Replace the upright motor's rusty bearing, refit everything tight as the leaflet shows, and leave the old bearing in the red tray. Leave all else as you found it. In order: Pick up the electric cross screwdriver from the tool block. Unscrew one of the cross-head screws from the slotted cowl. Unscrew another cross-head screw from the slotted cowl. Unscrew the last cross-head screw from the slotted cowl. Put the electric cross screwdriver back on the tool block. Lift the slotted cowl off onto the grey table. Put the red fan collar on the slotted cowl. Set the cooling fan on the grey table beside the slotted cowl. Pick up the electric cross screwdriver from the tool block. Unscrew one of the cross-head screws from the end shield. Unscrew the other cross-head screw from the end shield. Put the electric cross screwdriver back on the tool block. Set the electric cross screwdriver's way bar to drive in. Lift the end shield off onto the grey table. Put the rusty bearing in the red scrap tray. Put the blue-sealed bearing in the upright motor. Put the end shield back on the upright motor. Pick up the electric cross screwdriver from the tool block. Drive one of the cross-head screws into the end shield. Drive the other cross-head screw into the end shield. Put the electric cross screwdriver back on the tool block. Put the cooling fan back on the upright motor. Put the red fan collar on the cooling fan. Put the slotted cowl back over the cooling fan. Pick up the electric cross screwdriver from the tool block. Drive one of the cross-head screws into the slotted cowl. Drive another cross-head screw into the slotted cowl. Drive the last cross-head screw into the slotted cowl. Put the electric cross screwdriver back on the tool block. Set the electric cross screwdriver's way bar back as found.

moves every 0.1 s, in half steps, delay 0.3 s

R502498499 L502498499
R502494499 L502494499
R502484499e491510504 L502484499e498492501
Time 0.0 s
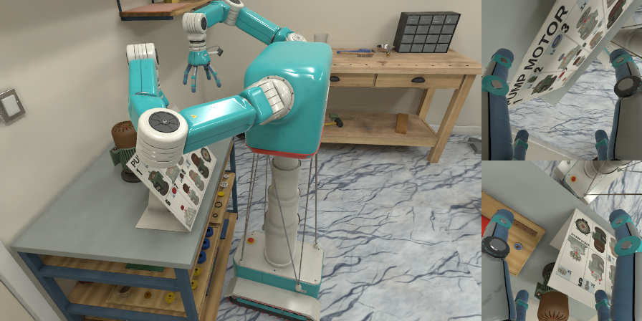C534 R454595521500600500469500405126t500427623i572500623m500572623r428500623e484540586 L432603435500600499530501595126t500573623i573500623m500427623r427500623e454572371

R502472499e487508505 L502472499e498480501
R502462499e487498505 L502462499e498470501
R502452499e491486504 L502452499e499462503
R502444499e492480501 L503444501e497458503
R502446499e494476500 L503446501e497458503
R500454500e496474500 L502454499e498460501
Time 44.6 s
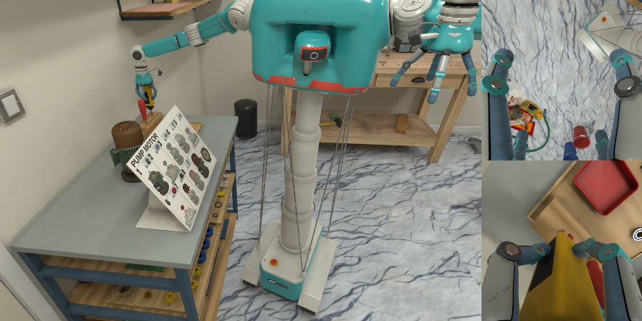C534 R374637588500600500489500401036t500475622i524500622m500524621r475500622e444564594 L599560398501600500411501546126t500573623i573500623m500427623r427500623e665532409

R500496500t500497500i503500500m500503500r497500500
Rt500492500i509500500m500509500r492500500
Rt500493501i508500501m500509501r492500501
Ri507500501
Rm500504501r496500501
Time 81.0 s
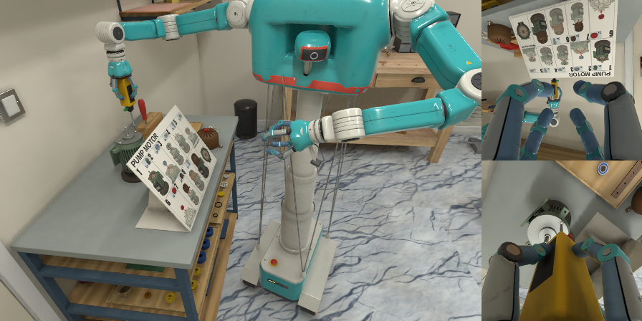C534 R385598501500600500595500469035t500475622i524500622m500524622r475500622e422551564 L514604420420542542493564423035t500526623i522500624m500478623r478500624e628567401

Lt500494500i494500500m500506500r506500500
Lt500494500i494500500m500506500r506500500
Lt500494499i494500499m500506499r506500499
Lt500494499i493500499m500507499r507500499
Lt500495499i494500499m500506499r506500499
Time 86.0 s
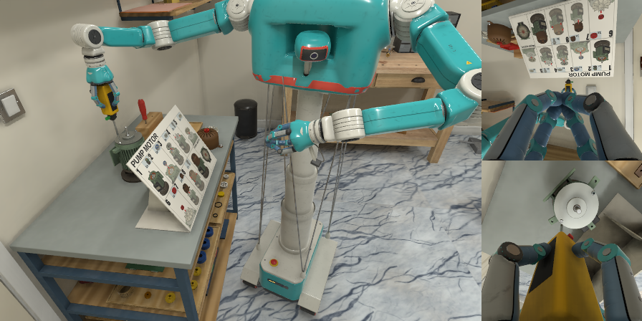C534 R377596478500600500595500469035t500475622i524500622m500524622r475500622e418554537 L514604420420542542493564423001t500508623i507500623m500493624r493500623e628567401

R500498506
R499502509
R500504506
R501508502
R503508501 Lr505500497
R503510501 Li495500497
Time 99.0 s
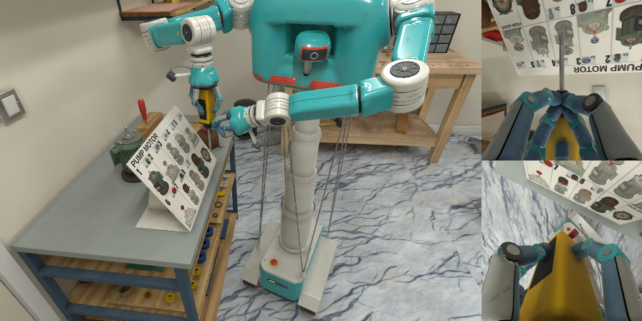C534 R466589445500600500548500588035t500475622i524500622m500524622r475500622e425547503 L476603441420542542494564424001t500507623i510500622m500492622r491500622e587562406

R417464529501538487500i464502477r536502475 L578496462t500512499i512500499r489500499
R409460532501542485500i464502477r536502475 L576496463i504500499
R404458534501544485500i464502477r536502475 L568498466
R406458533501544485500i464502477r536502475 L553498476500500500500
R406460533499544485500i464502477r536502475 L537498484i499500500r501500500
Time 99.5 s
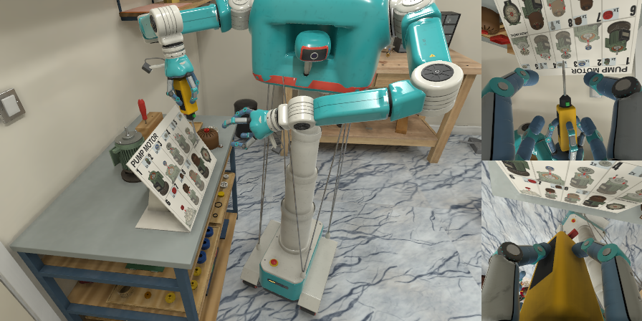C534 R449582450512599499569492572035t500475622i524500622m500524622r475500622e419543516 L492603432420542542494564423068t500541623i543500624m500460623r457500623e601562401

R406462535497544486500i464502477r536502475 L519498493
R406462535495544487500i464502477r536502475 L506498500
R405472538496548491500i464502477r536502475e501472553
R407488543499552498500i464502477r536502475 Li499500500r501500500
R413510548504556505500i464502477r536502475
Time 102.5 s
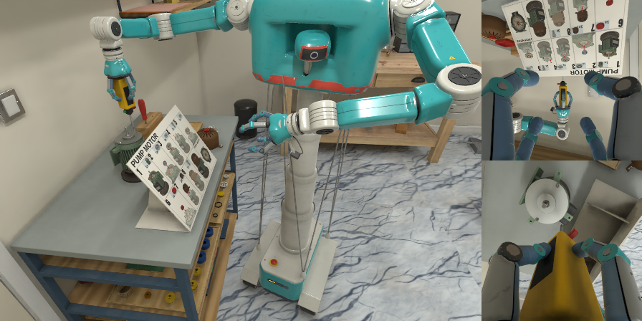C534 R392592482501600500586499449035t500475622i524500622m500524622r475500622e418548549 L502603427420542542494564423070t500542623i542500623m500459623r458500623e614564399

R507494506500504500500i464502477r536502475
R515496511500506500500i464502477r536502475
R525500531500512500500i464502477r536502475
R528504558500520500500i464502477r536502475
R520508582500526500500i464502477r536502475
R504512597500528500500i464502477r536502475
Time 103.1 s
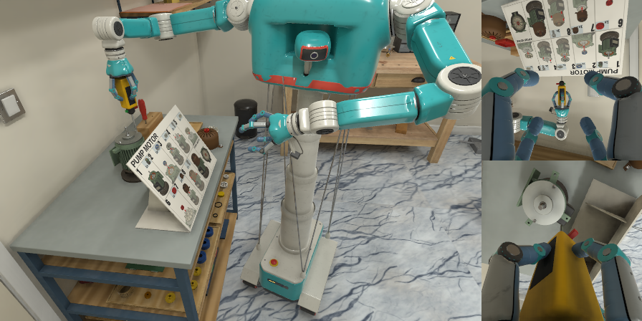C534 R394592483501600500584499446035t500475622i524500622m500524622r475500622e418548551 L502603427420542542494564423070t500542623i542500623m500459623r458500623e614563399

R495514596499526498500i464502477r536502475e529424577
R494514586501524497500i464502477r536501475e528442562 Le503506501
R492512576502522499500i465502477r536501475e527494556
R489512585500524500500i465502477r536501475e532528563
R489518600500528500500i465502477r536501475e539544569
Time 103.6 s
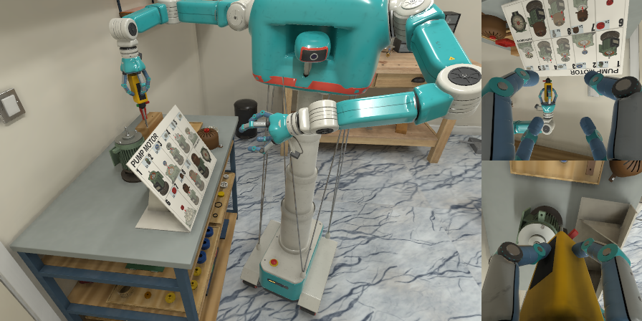C534 R396596506501600499569499428035t500475622i524500622m500524622r475500622e424536571 L502603427420542542494564423070t500542623i542500623m500459623r458500623e614564399

R485516608501530502500i464502477r536501475e545538569
R488518609503530501500i464502477r536501475e547532563
R487516607503530501500i464502477r536501475e550524560
R487518607502530499500i464502477r536501475e547520551
R486518606502528499500i464502477r536501475
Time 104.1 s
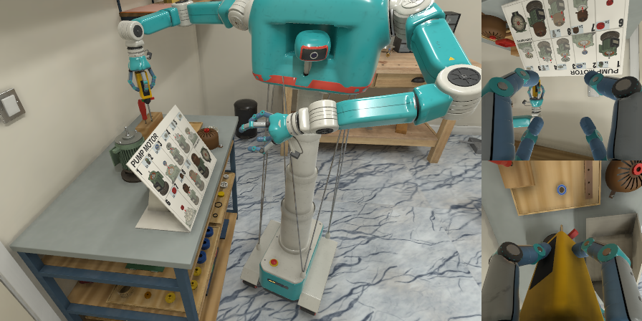C534 R393602531501600499549498413035t500475622i524500622m500524622r475500622e434541589 L502603427420542542494564423070t500542623i542500623m500459623r458500623e615564400

R486520606500530500500i464502477r536501475
R479520604500530500500i464502477r536501475
R470522601502530499500i464502477r536501475
R459524595503530501500i464501477r536501475
R448526588501530502500i464501477r536501475
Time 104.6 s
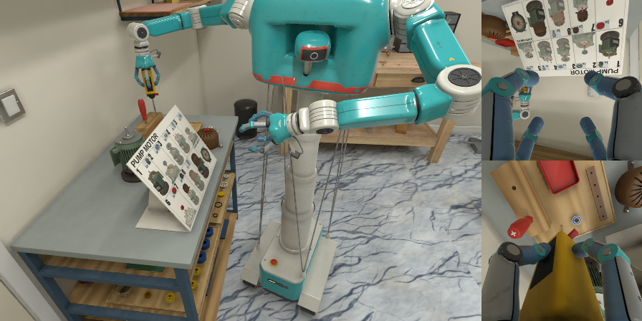C534 R390608560501600499523499403035t500475622i524500622m500524622r475500622e446547602 L502603427420542542494564423070t500542623i542500623m500459623r458500623e615564399

R443526577500528500500i464501477r536501475
R448524560502524499500i464501477r536501475
R460524541503518501500i464501477r536501475
R479522518501508502500i464501477r536501475
R494516507i464501477r536501475
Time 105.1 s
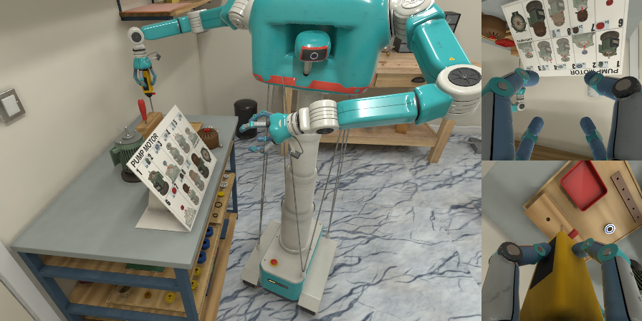C534 R377616583502600499496499400035t500475622i524500622m500524622r475500622e447551602 L502603427420542542494564423070t500542623i542500623m500458623r458500623e615564399

Ri464501477r536501475
Ri464501477r536501475
Ri464501477r536501475
Ri464501477r536501475
Ri464501477r536501475
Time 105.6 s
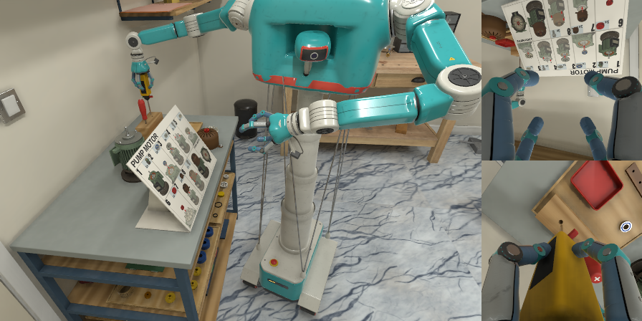C534 R373621588501600500490500400035t500475622i524500622m500524622r475500622e443555597 L502603427420542542494564423070t500542623i542500623m500458623r458500623e615564399

R501496502i464501477r536501475
R505500507501502502500i464501477r536501475
R507504508i464501477r536501475
R507512506i464501477r536501475
R503522503i464501477r536501475
R503534501i464501477r536501475
R500542500i464501477r536501475
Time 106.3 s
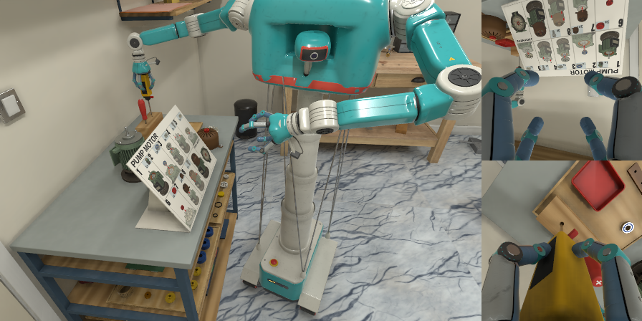C534 R373622588500600500489500401035t500475622i524500622m500524622r475500622e444555598 L502603427420542542494564423070t500542623i542500623m500458623r458500623e615564399

R502546499i464501477r536501475
R502544499t500519491i473501486m500473485r528501485
R502534499t500506498i491500497m500491497r509500497
R500520500t500499500i501500500m500501500r499500500
Rt500498500i502500500m500502500r498500500
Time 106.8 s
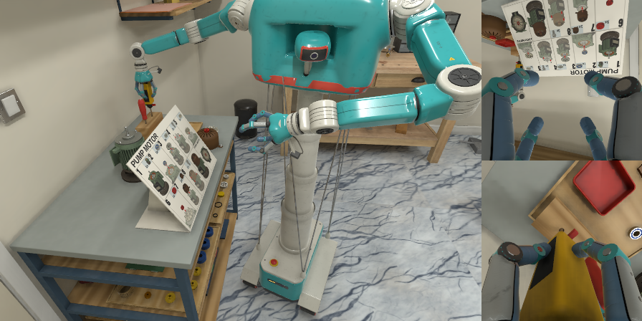C534 R374634588500600500490500401035t500475622i524500622m500524622r475500622e444561596 L502603427420542542494564423070t500542623i542500623m500458623r458500623e615564399

Rt500497500i503500500m500503500r497500500
R503496501t500496500i504500500m500504500r497500500
Rt500491500i509500500m500509500r491500500
Rt500493500
hold
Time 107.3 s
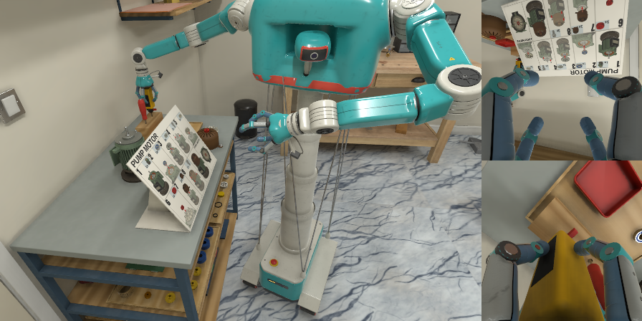C534 R374638588500600500490500401042t500472623i527500623m500527622r472500622e443564593 L502603427420542542494564423070t500542623i542500623m500458623r458500623e615564399

Rt500498500m500504500r497500500
Ri502500500
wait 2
R500484500
R500468500m500500501r499500501
R499440503
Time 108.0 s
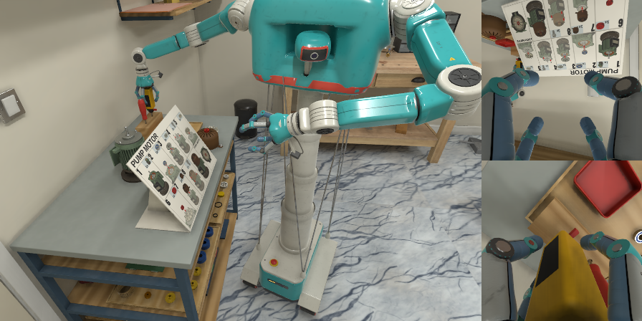C534 R374638588500600500490500401059t500464623i536500623m500536623r464500622e443564594 L502603427420542542494564423070t500542623i542500623m500459623r458500623e615564399

R499418503
R501406502e505444524
R501406497e505446519
R503428484500498500500e502460512
R503456467500496500500i499500500m500498499r502500499
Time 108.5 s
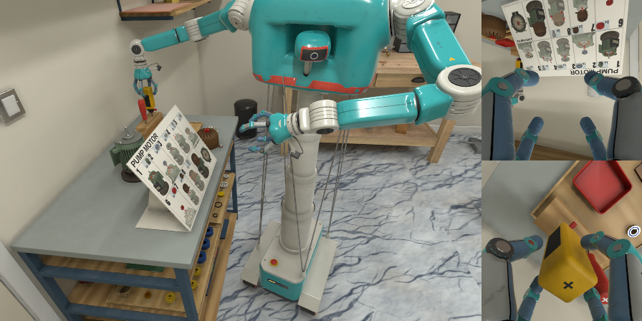C534 R374627589500600500489500401060t500464623i537500623m500537623r463500623e444558597 L502603427420542542494564423070t500542623i542500623m500459623r458500623e615564399

R504482441500490500500m500499500r501500500
R505498417498486501500
R508504401500484500500
R508504397500484500500
R509506394500484500500
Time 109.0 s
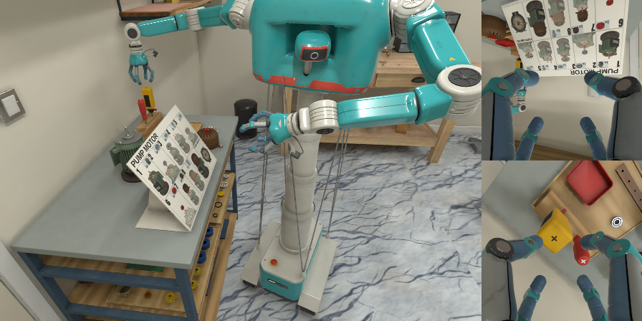C534 R374611581500600500493500400059t500464623i536500623m500536623r464500623e444549600 L502603427420542542494564423070t500542623i542500623m500459623r458500623e615564400

R510508396497484499500
R508506395497484499500
R509506394500484500500
R510504396500484500500
R510504396498484501500
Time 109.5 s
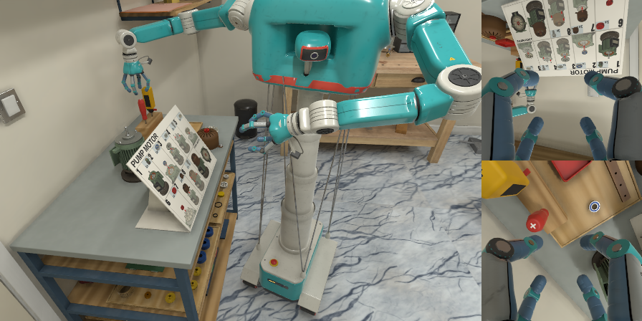C534 R376613553500600500508500400059t500464623i536500623m500536623r464500623e437551592 L502603427420542542494564423070t500542623i542500623m500458623r458500623e615564399

R508506397498484501500
R508506395498482501500
R508506395500482500500
R510506396499484498500
R510506400497484499500
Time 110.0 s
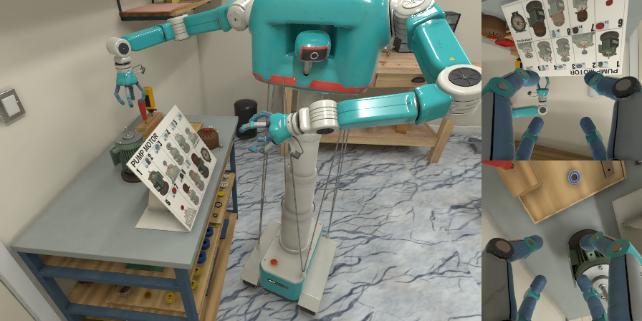C534 R378615525500600500523500403059t500464623i536500623m500536623r464500623e428555577 L502603427420542542494564423070t500542623i542500623m500459623r458500623e615564399

R508510407498486501500
R506524430501490502500
R505534456500494500500
R503536480498496501500
R500528496
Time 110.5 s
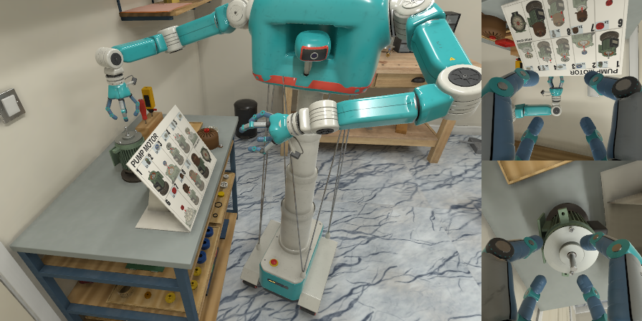C534 R380618497500600500538500408059t500464623i536500623m500536623r464500623e423562556 L502603427420542542494564423070t500542623i542500623m500458623r458500623e615564399

R501516504
hold
hold
hold
R500504500
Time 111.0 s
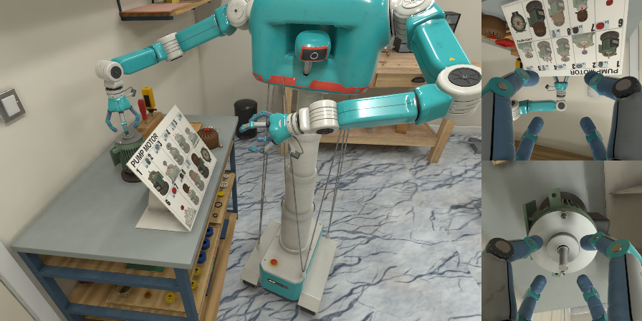C534 R380626491500600500541500409059t500464623i536500623m500536623r464500623e423567549 L502603427420542542494564423070t500542623i542500623m500458623r458500623e615564399

R502514499
R502526499
R502532499t500503500i496500500m500495500r504500500
R502528499500498500500t500511500i488500500m500488500r512500500
R503518501m500489500
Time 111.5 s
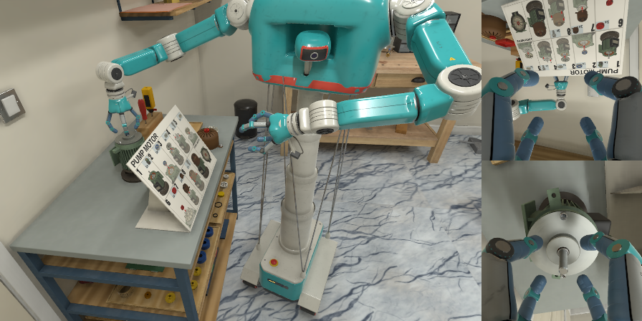C534 R380628490500600500541500409059t500464623i536500623m500536623r464500623e424568549 L502603427420542542494564423070t500542623i542500623m500459623r458500623e615564399

R503508501t500507501i495500500m500494500r505500500
Rt500499500r502500499
R501500502t500508497i488500495m500487495r513500495
Rt500516493i476500490m500476489r524500489
Rt500521490i470500485m500470484r530500485
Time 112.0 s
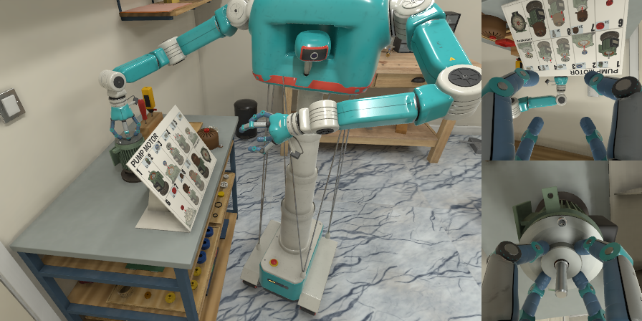C534 R381634490500600500542500409042t500472624i528500623m500527624r472500624e425571548 L502603427420542542494564423070t500542623i542500623m500458623r458500623e615564399

Rt500521490i470500484m500470483r530500484
Rm500470484
Ri471500485r529500485
R501496502m500471484
R501488502
R501478502
R500464500
R500452500
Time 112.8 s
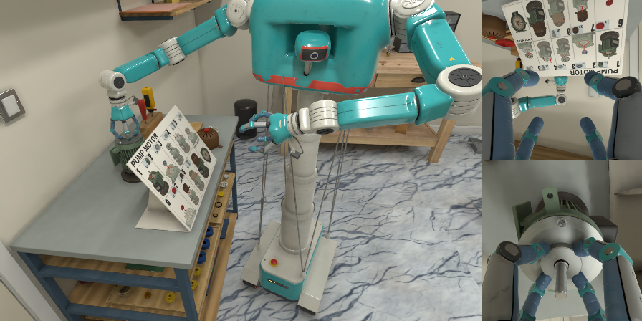C534 R381635490500600500542500409038t500474622i526500622m500525623r474500622e425571548 L502603427420542542494564423070t500542623i542500623m500459623r458500623e615564399

R501432502
R502422506
R506436521
R514460542
R520482571
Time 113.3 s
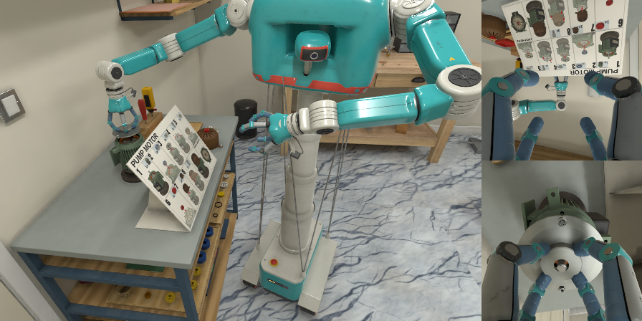C534 R381624490500600500542500409038t500474622i526500622m500525623r474500622e423567550 L502603427420542542494564423070t500542623i542500623m500459623r458500623e615564399

R525494595
R529498607
R532498608
R533500605
R535502604
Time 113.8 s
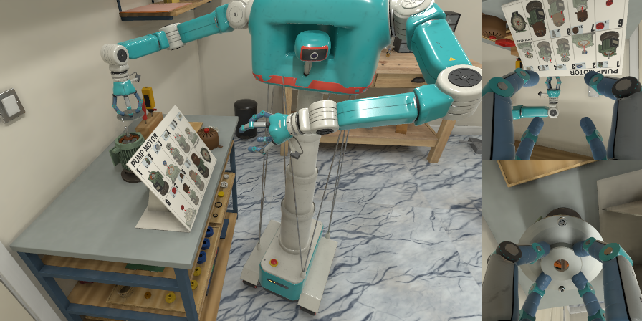C534 R385615505500600500542500409038t500474622i526500622m500525623r474500622e424559566 L502603427420542542494564423070t500542623i542500623m500459623r458500623e615564400

R539506603
R545512603
R550514599
R557518594
R563522588e583522563
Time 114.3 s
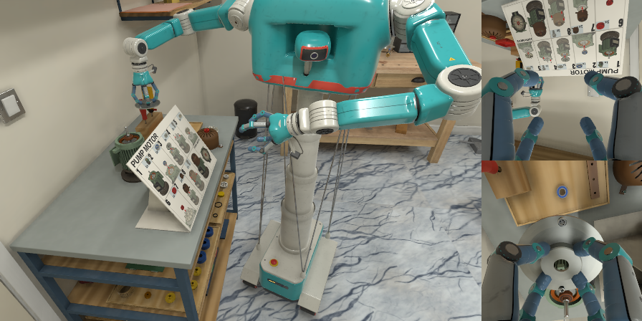C534 R394617532500600499542499409038t500474622i526500622m500525623r474500622e436550591 L502603427420542542494564423070t500542623i542500623m500459623r458500623e615564400

R568524584e600550556
R568528579e610568544
R572530578503502501500e619572532
R572530578e623566520
R571530576e626562506
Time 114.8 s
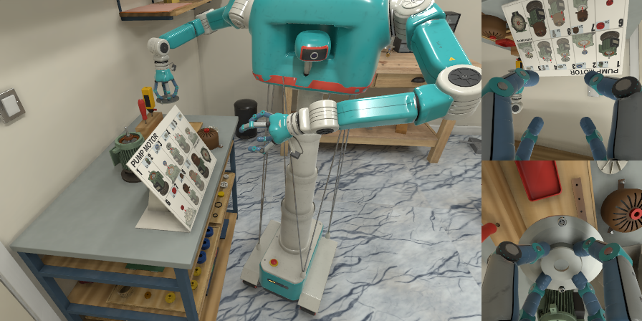C534 R410623557500600499542499409038t500474622i526500622m500525623r474500622e459555610 L502603427420542542494564423070t500542623i542500623m500458623r458500623e615564400

R574530577e628556495
R574530577e626550483
R571530576e617544471
R574532577502500499500e611540460
R571534576e599538452
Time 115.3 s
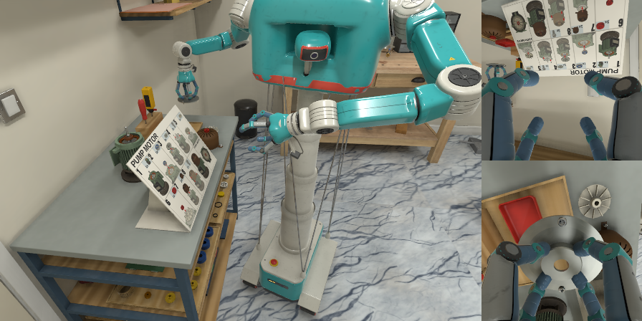C534 R430632578500600499542499409038t500474622i526500622m500525623r474500622e493573614 L502603427420542542494564423070t500542623i542500623m500459623r458500623e615564400

R567540571502500499500e583540443
R559558561e563536446
R545578547e538524460
R528594530e513524472
R511600513i471499485r528499485e493528475
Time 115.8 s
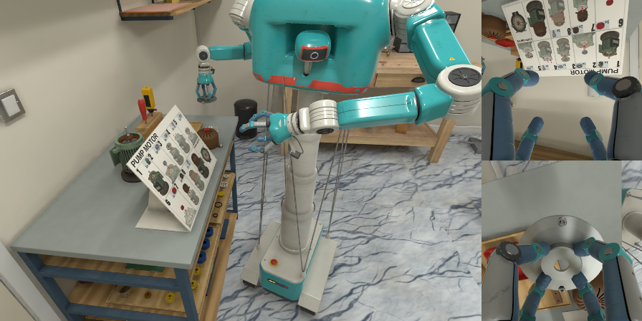C534 R449642598500600499542499409038t500474622i526500622m500525623r474500622e522584602 L502603427420542542494564423070t500542623i542500623m500459623r458500623e615564400

R503590503e485530478
R500574500e482526481
R500548500
R500526500t500516493i478499490m501477490r522499490
R500516500t500506498i492500497m500492497r508500497
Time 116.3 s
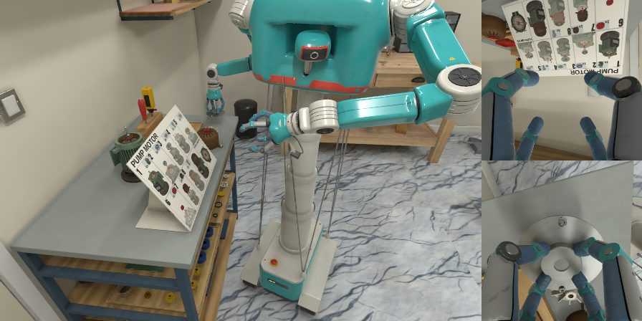C534 R456667605500600499542499409038t500474622i526500622m500525623r474500622e525591594 L502603427420542542494564423070t500542623i542500623m500459623r458500623e615564399

R500512500t500499500i501500500m500501500r499500500
Rt500498500i502500500m500502500r498500500
Rt500497500i503500500m500503500r497500500
Rt500496500i503500500m500503500r496500500
Rt500493500i507500500m500508500r493500500
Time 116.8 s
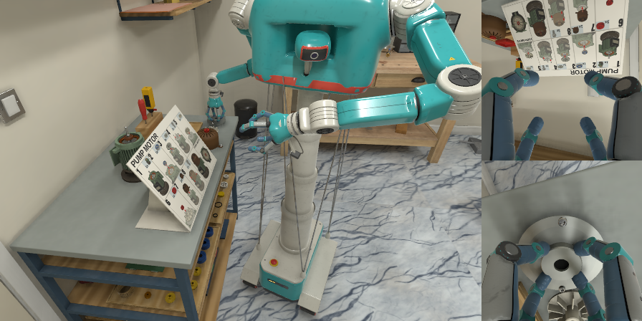C534 R456676604500600500542500409041t500473622i527500623m500526623r473500623e522594591 L502603427420542542494564423070t500542623i542500623m500458623r458500623e615564399

hold
Rr495500500
hold
hold
R500486500
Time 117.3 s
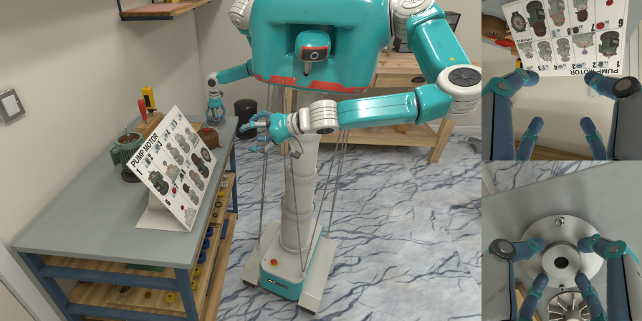C534 R456676604500600500542500409055t500465623i533500623m500533623r467500623e522594592 L502603427420542542494564423070t500542623i542500623m500458623r458500623e615564399

R500468500
R501440502
R500416500t500503500i497500500m500496500r504500500e521474516
R495402493t500504500i496500500m500495500e516474520
R488398485m500495500r504500500e507474523
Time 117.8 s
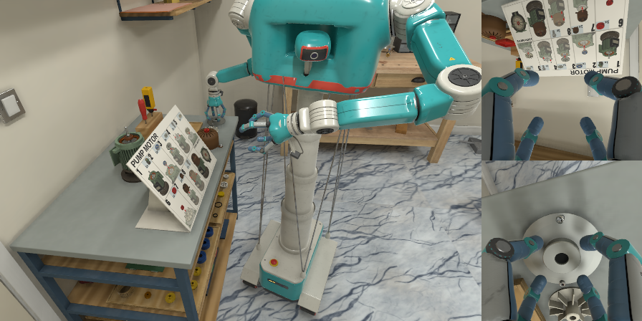C534 R456673604500600500542500409058t500464623i536500623m500536623r464500623e523593592 L502603427420542542494564423070t500542623i542500623m500458623r458500623e615564399

R472404470500498500500t500504500i496500500r503500500e486482525
R456416457t500505499i492500498m500491498r509500498e463494522
R444436442499496498500t500502500i498500500m500499500r502500500e444508517
R434452433t500505499i492500498m500491497r508500498e427518510
R430462426498496501500t500499501i502500501m500503501r497500501e415524502
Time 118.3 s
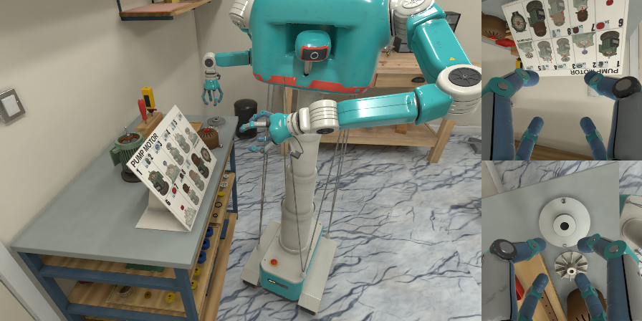C534 R453648601500600500542500409050t500468623i532500623m500531623r468500623e525587598 L502603427420542542494564423070t500542623i542500623m500458623r458500623e615564400

R427466425498494501500e410522500
R428470427e402498511
R427470425500496500500r498500501e392472525
R429468424498494501500e386458526
R429468424497494499500e385456513
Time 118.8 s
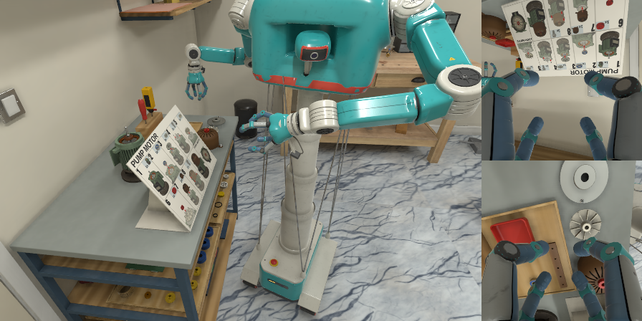C534 R435635583500600500546500411043t500471623i528500622m500527623r472500622e505591600 L502603427420542542494564423070t500542623i542500623m500459623r458500623e615564399

R429468424498496501500e386458498
R429468424498496501500e391462483
R432470421498494501500e392460474
R434472420500494500500e400470461
R439476418500496500500
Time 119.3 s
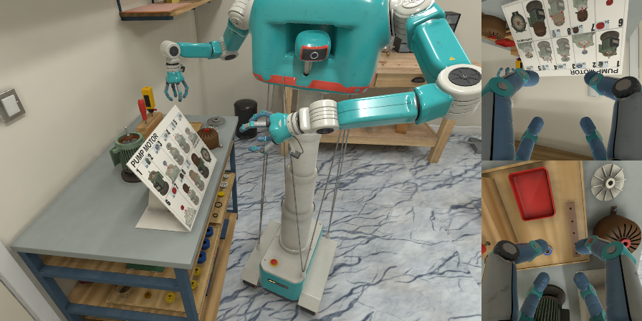C534 R415627563500600500550500413046t500470623i529500623m500530623r470500623e475581604 L502603427420542542494564423070t500542623i542500623m500459623r458500623e615564400

R445478412498496501500
R450482406498494501500
R455486404500494500500e427480429
R463492401500494500500e434478426
R468496399498496501500
